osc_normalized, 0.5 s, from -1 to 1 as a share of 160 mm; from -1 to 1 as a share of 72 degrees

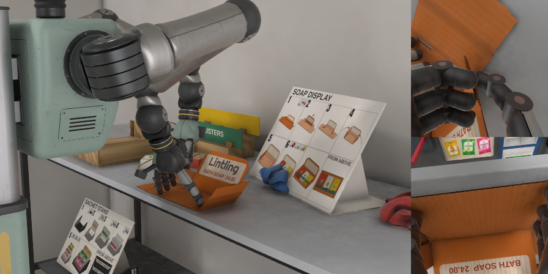R 393 9 20, 42 5 -91, 0 100 6, 126, tips 0 -77 144, 23 77 146, 0 74 147, -23 74 147. L 485 131 41, -23 -13 -96, 83 49 -27, 0, tips 0 1 145, 23 -11 108, 0 -11 108, -23 -11 108. Base. Camera -469 -1183 453, 61 77 -19, 79 -62 0

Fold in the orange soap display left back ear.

[0.003, 0.002, -0.002, 0.000, 0.000, 0.000, -1.00, 0.000, 0.011, 0.006, 0.000, -0.014, 0.004, 0.000, 0.000, 0.000, 0.000, 0.000, 0.000, -0.037, -0.311, 0.035, -0.018, 0.018, 0.292, 1.00, 0.000, -0.007, 0.007, 0.000, 0.000, 0.000, 0.000, 0.000, 0.000, 0.000, 0.000, 0.000, 0.000, 0.000, 0.000]
